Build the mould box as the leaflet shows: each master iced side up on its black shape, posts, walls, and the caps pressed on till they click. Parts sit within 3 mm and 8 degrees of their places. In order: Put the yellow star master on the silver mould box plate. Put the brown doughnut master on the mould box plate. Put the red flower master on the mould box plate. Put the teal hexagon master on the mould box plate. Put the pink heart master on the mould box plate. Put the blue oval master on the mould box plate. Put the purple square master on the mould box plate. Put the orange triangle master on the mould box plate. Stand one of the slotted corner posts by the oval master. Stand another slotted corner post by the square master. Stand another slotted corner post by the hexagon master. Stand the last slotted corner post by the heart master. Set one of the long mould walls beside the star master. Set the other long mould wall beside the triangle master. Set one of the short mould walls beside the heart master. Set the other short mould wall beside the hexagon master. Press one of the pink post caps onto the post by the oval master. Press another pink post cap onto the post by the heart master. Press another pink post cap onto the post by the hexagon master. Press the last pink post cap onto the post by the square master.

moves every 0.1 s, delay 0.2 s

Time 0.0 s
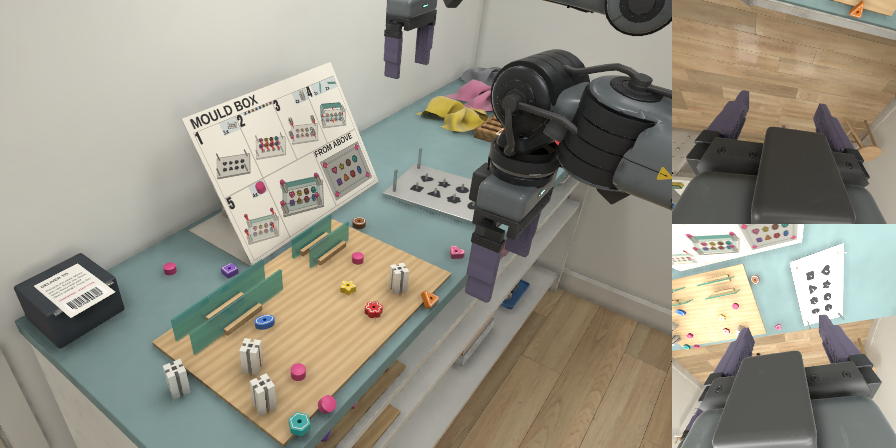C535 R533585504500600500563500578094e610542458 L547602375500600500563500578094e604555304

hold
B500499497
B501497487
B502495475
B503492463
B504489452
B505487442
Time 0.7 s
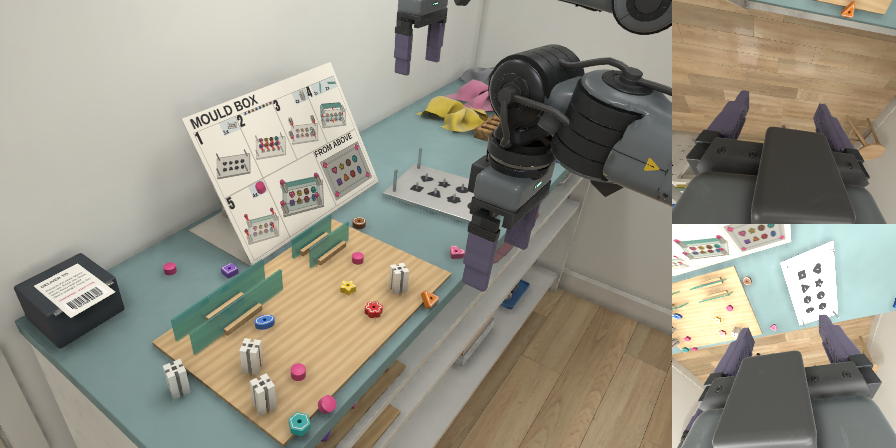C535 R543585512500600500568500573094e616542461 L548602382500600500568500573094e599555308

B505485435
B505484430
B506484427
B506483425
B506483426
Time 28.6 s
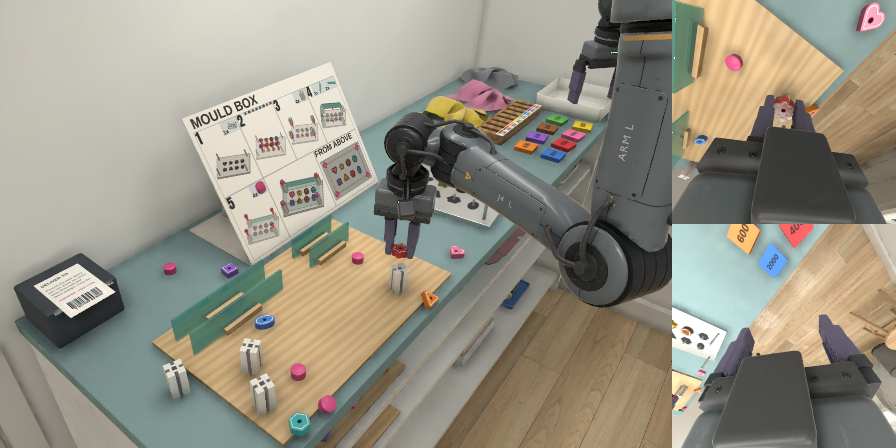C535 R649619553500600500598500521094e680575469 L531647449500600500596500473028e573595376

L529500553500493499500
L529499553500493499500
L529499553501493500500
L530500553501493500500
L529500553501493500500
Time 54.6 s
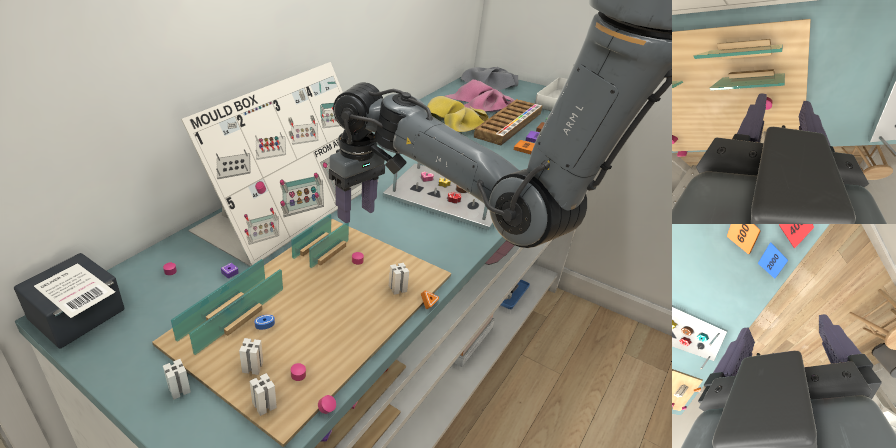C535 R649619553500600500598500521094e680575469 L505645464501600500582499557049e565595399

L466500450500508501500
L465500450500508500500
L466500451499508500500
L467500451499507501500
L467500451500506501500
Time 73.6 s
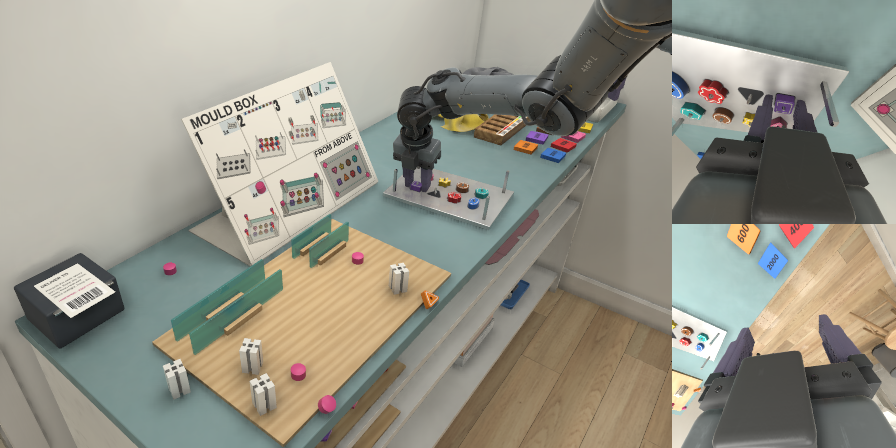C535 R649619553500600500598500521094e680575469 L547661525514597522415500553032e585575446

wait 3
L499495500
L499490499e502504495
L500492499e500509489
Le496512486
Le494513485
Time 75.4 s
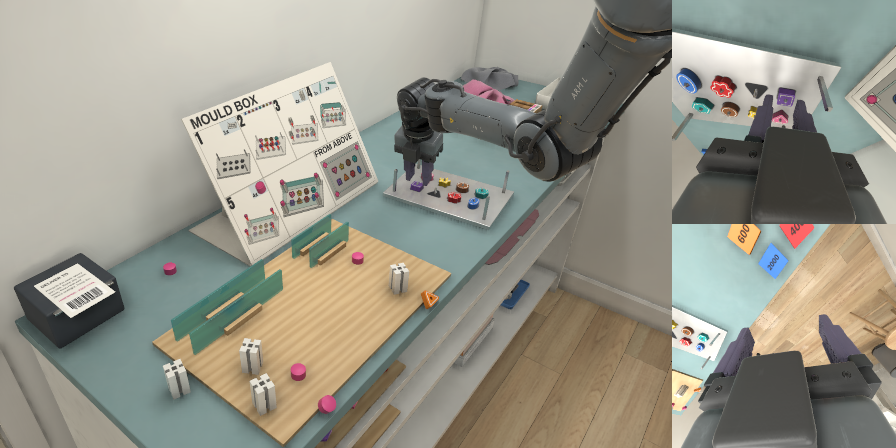C535 R649618553500600500598500521094e680575469 L547652520510597523415496553038e581590423

L500499438502501512500
L499500437502501513500
L499501437502501513500
L499500437503501513500e474492421
L499500436503501513500e462483423
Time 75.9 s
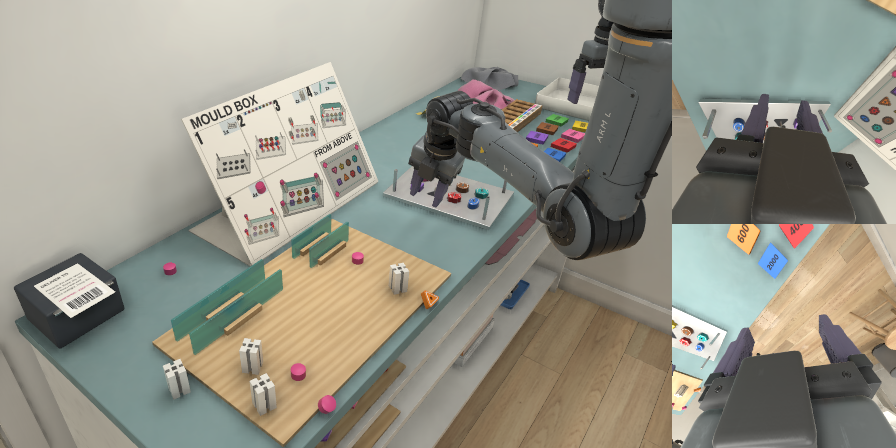C535 R649619553500600500598500521094e680575469 L546650487488596526419475554042e578596383

L498500436502501513500e453474432
L498500437502501513500e449467444
L499500438503500512500e458466454
L500500437502500510500e475467458
L500500440501500508500e488469462
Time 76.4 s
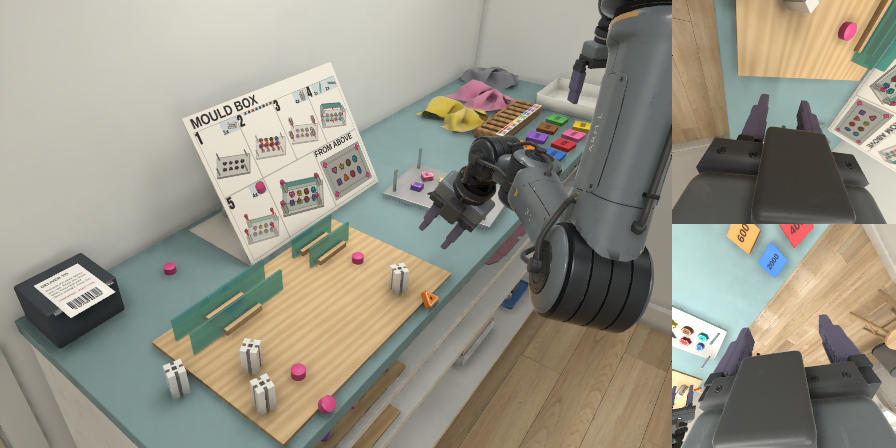C535 R649618553500600500598500521094e680575469 L546649453466589532429454553042e555582348

L500500448501500505500e486470469
L500500462e486476479
L499500479e493486489
L500500492e498494496
L500500497
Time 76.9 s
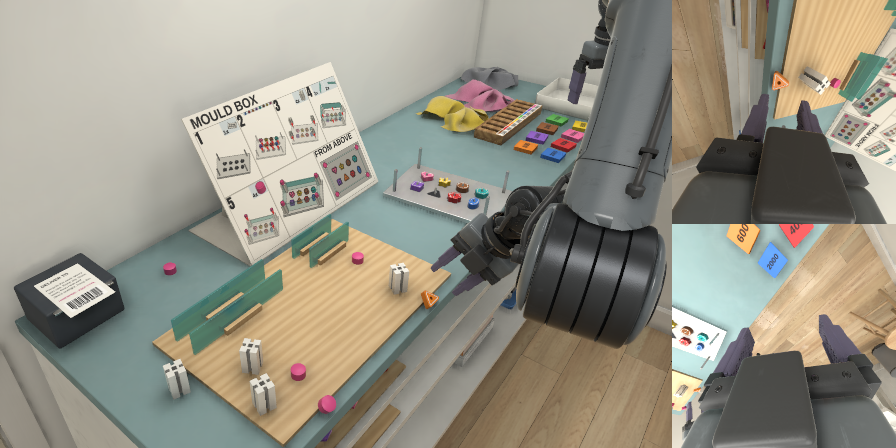C535 R649619553500600500598500521094e680576469 L546649425458584534434446552042e548567333

hold
hold
hold
L500502501
L498504501500500501500
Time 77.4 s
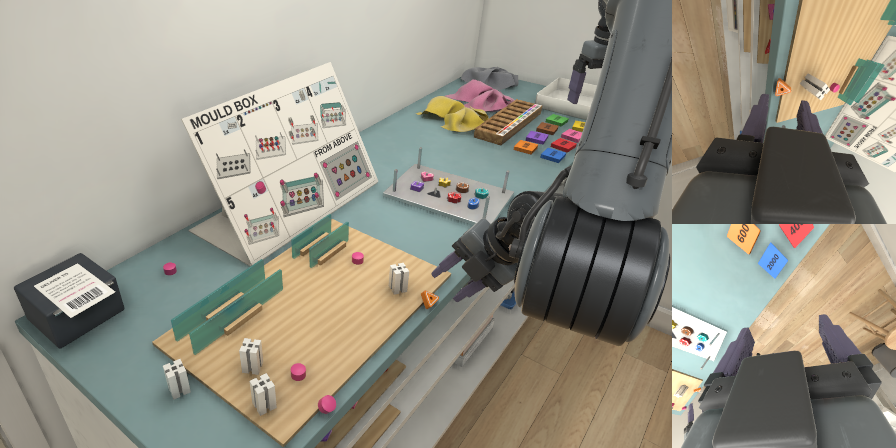C535 R649619553500600500598500521094e680575469 L546649424458584534434446552042e547567333

L495508503500501501500
L493514504
L491517506
L491519507501500500500
L491518507
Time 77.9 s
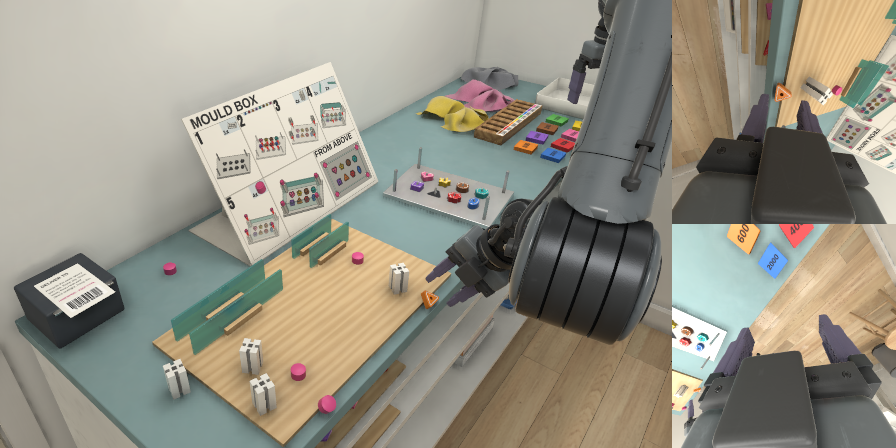C535 R649619553500600500598500521094e680575469 L543655426457584534435445552042e547568335

L492515505e495504507
L495509504
L498504502500501500460
L500502501500501500460
L500501500500500500460
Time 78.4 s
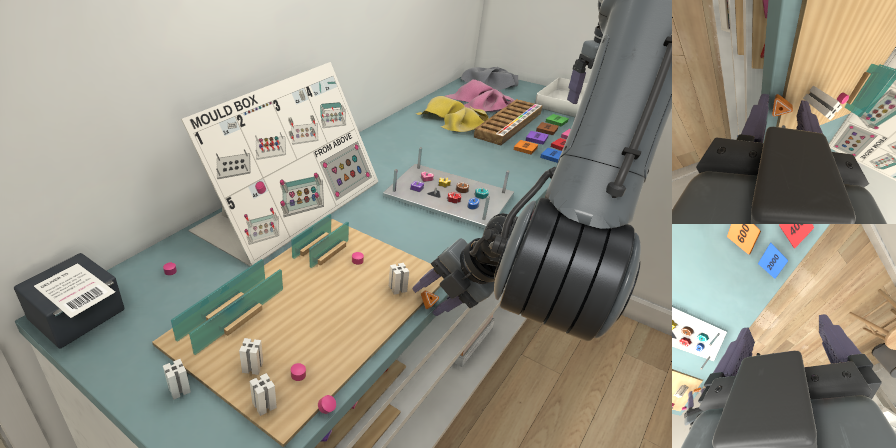C535 R649619553500600500598500521094e680575469 L540662429457583535435445552042e546570338

hold
hold
L500500499499500500472
hold
hold
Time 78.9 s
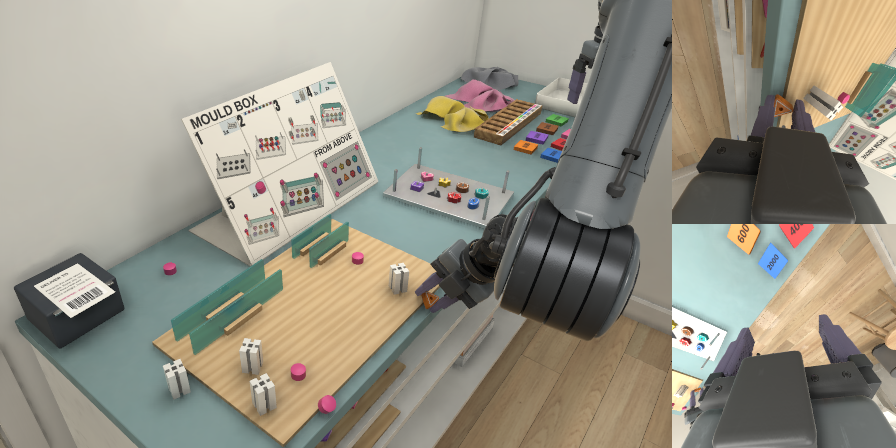C535 R649619553500600500598500521094e680575469 L540662429457583535435445552028e546571338

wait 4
L500495502500501499500
L501489506500503499500
L503481517498509498500
L507476529496515496500
L508482536495518494500
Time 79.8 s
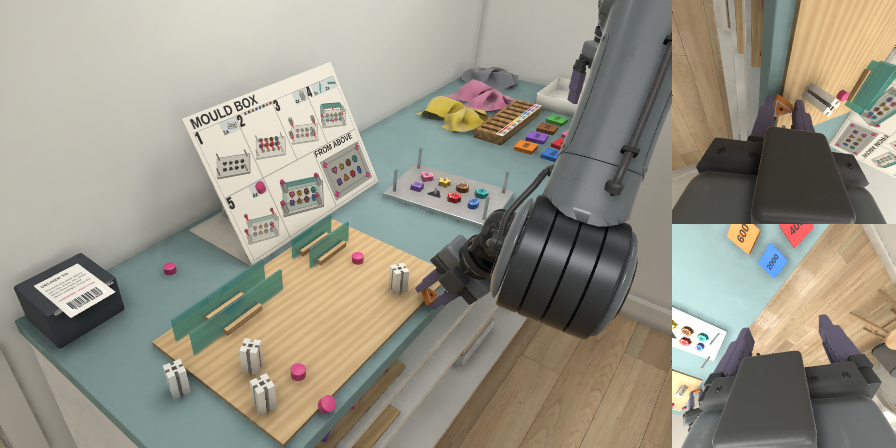C535 R649619553500600500598500521094e680575469 L540659431460584536436446555028e542569338

L509492538494519494500
L509496538493520495500
L509498538492521495500e528533522
L508501538492522496500e549545531
L509502540491522496500e557549549
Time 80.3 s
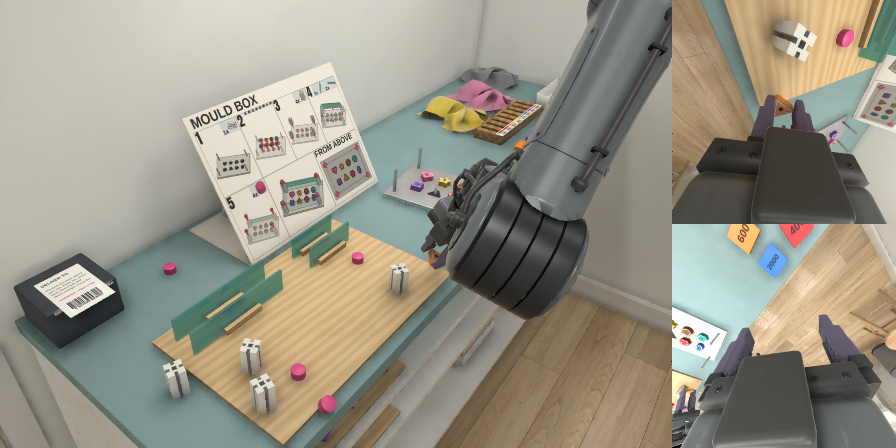C535 R649619553500600500598500521094e680575469 L545652451480591537457458580028e542576348

L510502547489525496500e555546576
L512501554488530497500e542535599
L512500557487532499500e531519607
L510500557487532501500e525503602
L512500558487531502500e512491586
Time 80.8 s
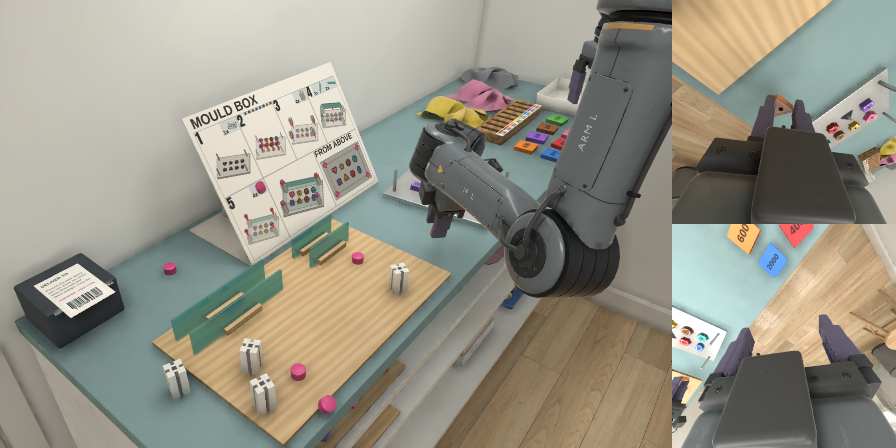C535 R649619553500600500598500521094e680575469 L550653476501597523500477597028e566596389

L511499557488529503500e492482572
L509499556491523504500e477476562
L505499553495516503500
L504500542498508502500
L503501530499503501500
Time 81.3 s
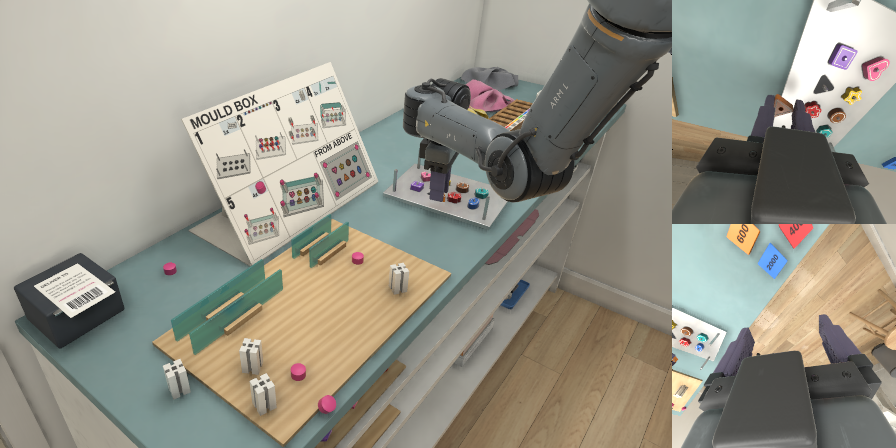C535 R649619553500600500598500521094e680576469 L556653507502600500549498587028e562585429

L501505516
L500507506
L500506501
L500503500
hold
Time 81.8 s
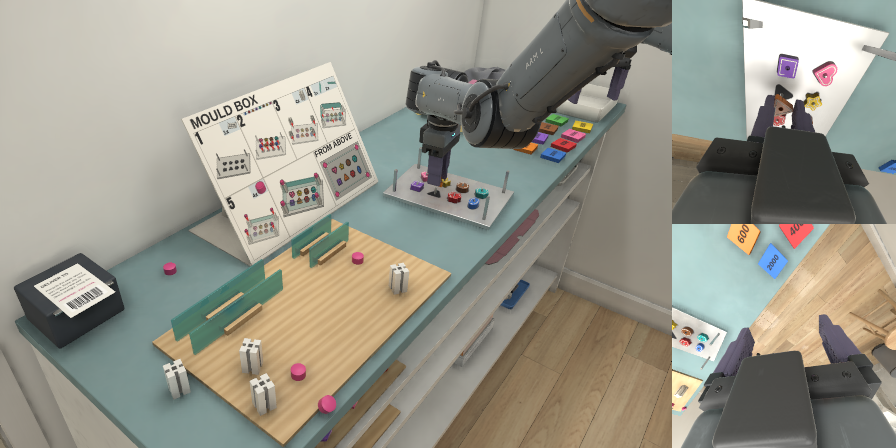C535 R649619553500600500598500521094e680576469 L557654519501600499554500584028e559579438

L499501500
hold
L500500500
hold
hold
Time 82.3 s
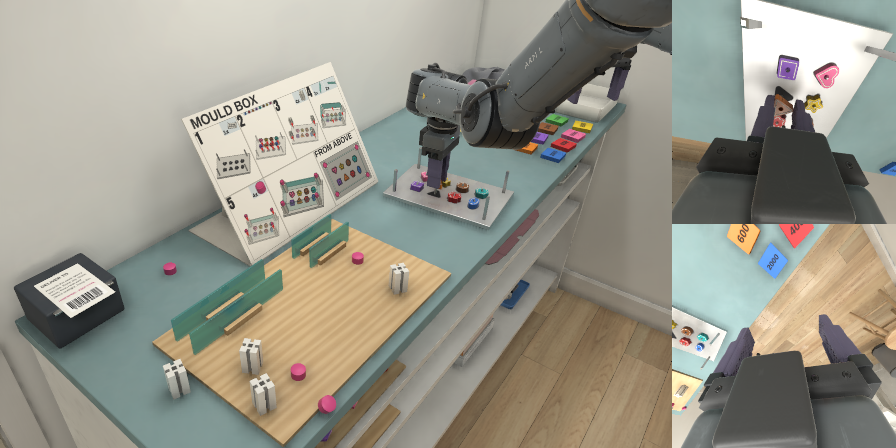C535 R649619553500600500598500521094e680576469 L557655519501600499554500584028e559579438

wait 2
L500501500
L500503501
L499504501500499500500
L499505500
L500506500
L500506500
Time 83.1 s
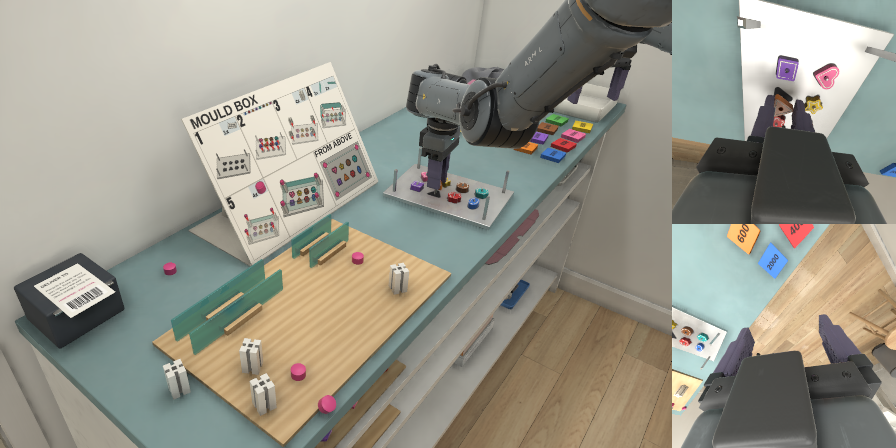C535 R649619553500600500598500521094e680576469 L557656519501600499553500585028e559579438

L500505500
L500505500
L500506500
L500504500
hold
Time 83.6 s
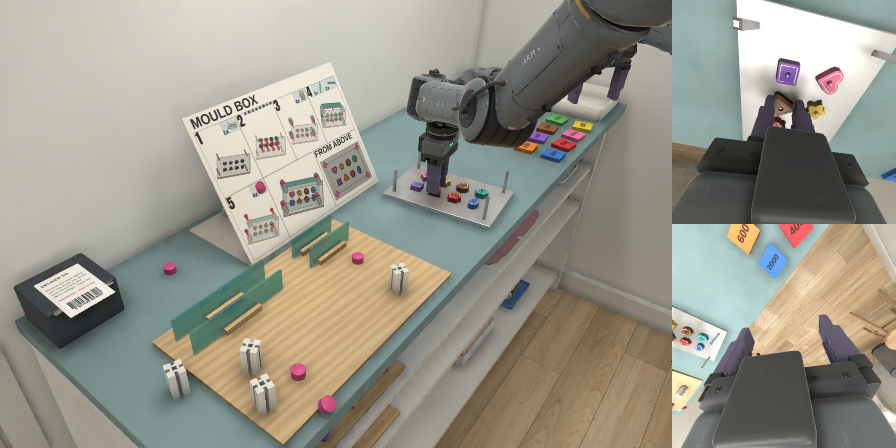C535 R649619553500600500598500521094e680576469 L557660519502600499553500585028e558578439

hold
L500501500500500500515
L500501500500500500507
hold
hold
hold
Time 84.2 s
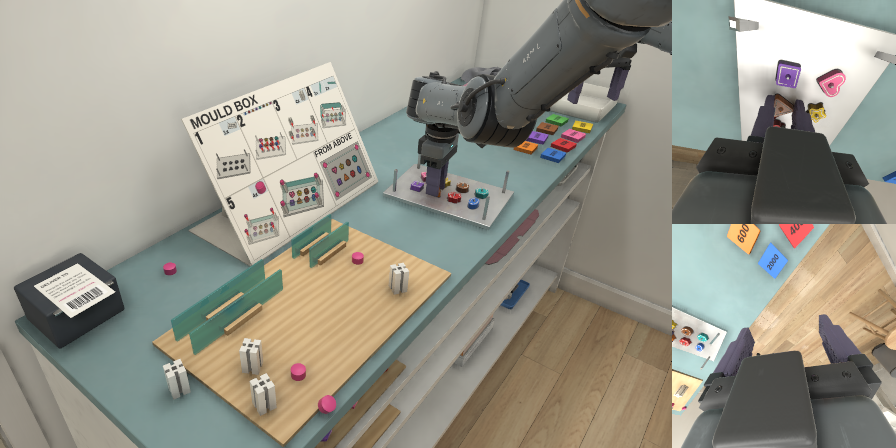C535 R649619553500600500598500521094e680576469 L557661519501600499553500585031e558578439

hold
hold
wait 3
L500495498
L500491497
L499494498500499500500e506506493
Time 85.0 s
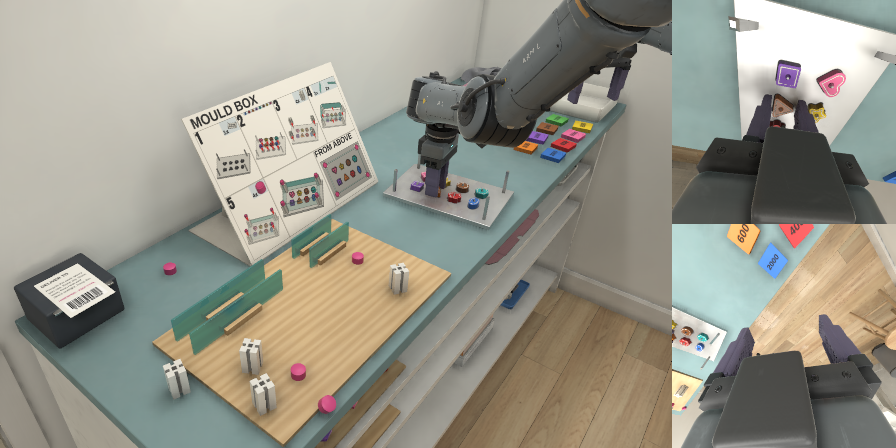C535 R649619553500600500598500521094e680576469 L557660519501600499553500585035e558579438

Le511508492
Le513509491
Le513508491
L500500500e512507492
Le512506493
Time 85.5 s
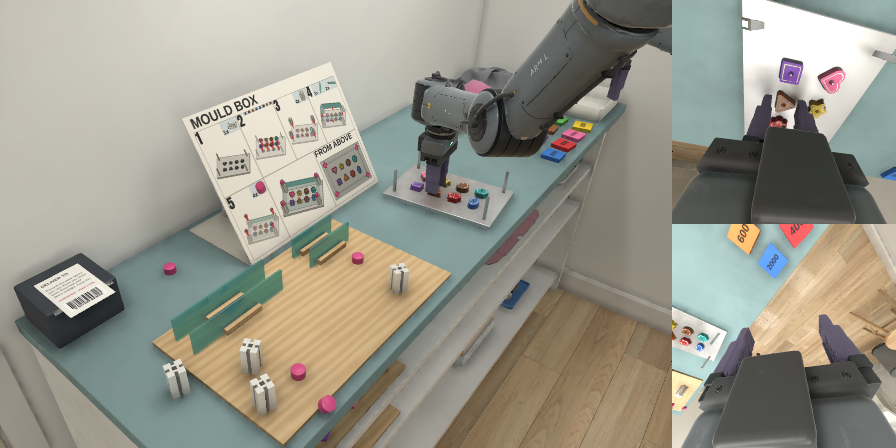C535 R649619553500600500598500521094e680575469 L556658518502600499552500585035e564583434

Le511505494
Le510504496
hold
L500499500500500500506e509502498
L496487490500496500500e510508486
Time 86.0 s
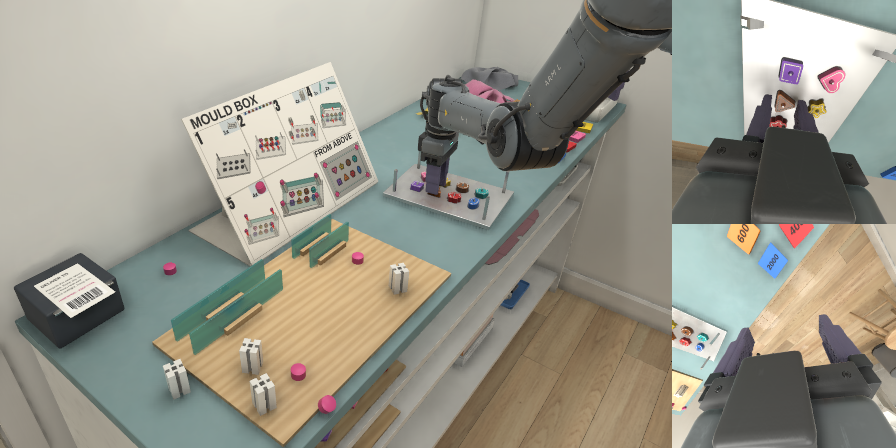C535 R649619553500600500598500521094e680575469 L557658518502600499552500585035e569585431

L493472476500491501500
L486469461500486501500
L482473450500482501500
L480483443500480501500
L479494442500479500500
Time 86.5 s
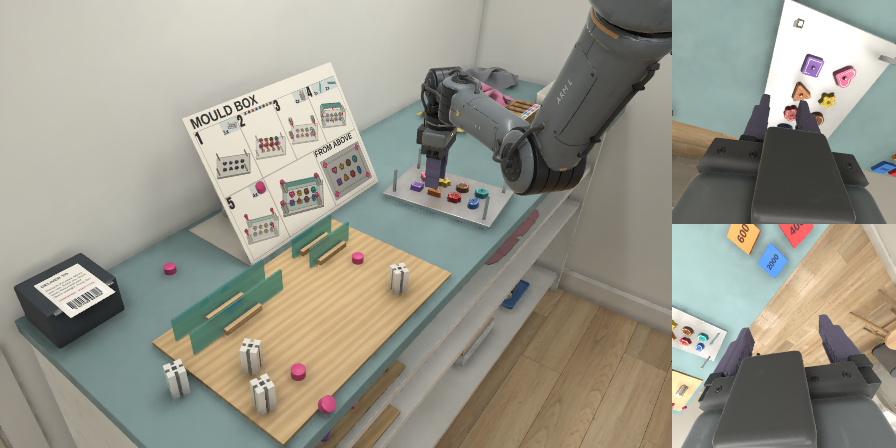C535 R649619553500600500598500521094e680575469 L552647506502600500538499593041e573593415

L479500441499479500500
L480501441499479501500
L479500442499479501500
L479500442499479500500
L480500442499481500500
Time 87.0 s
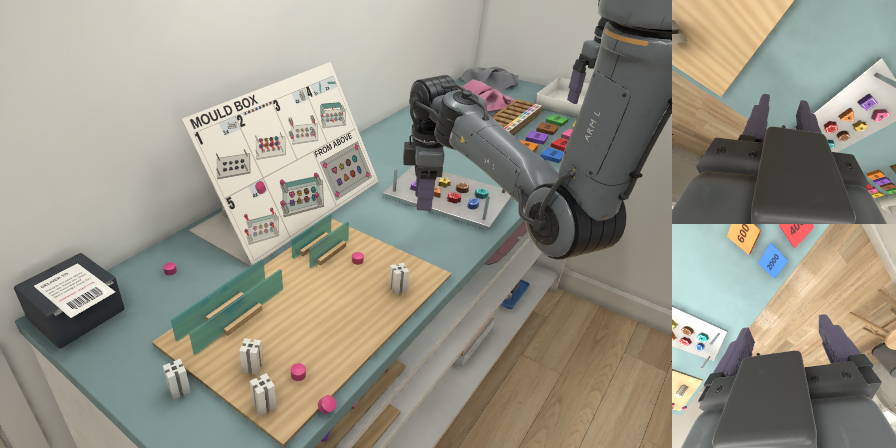C535 R649619553500600500598500521094e680575469 L541644474501600501499499600041e577597388

L480501442499484501500
L482501448500489501500
L484500456500494500500
L489500470499498500500
L494500484
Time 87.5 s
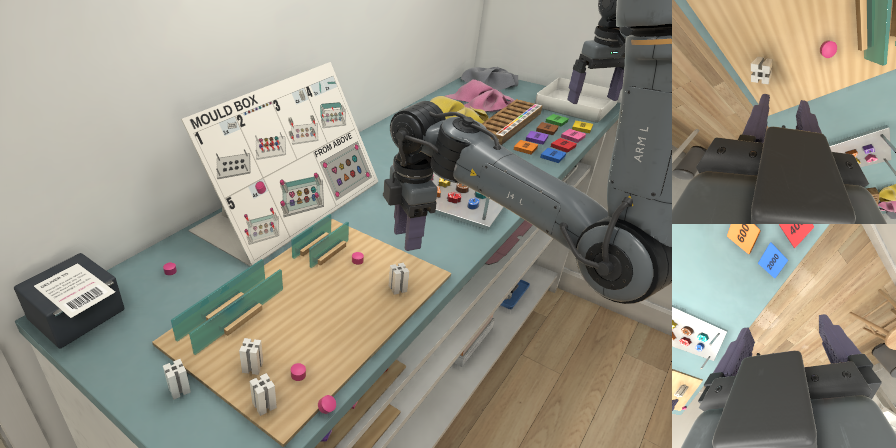C535 R649619553500600500598500521094e680575469 L530644443500600501470499595041e589594373

L498500494
hold
L500500500
hold
hold
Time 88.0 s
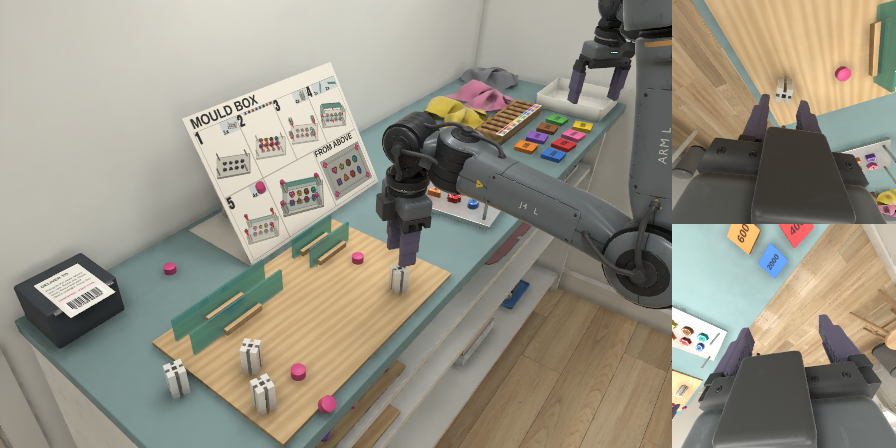C535 R649619553500600500598500521094e680575469 L527644436500600500469500595041e590594372

hold
L500503500
L500506500
L500513500
L500520500
L500523500
L500521500
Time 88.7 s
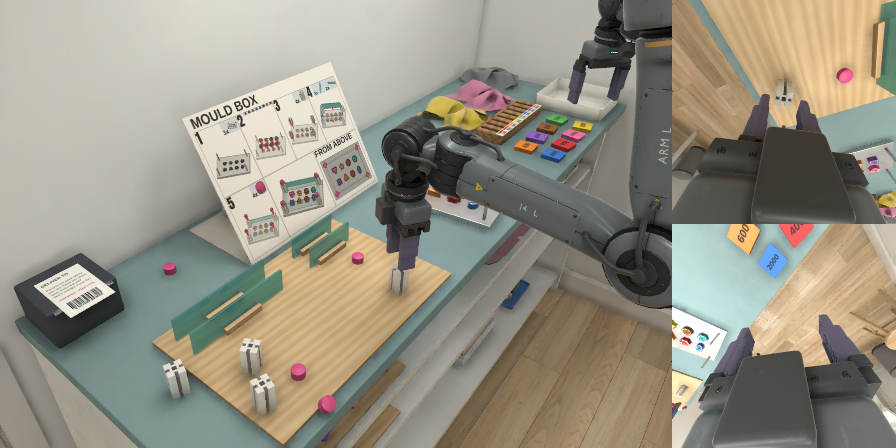C535 R649619553500600500598500521094e680575469 L527648436500600500469500595041e591594373

L500515500
L500508500500500500460
hold
hold
L500500500
